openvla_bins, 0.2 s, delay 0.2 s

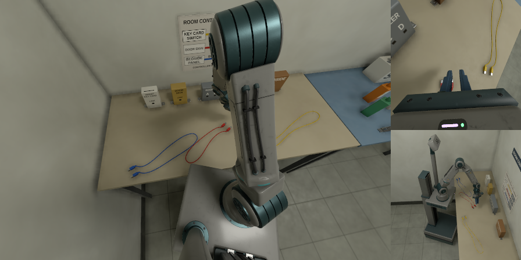R 218 -106 765, 49 33 81, 70 42 -59, 17. Base. Head 11 60. Camera 1566, 0 -50 -87

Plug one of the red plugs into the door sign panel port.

108 137 146 122 134 128 39 128 128 128 128 128
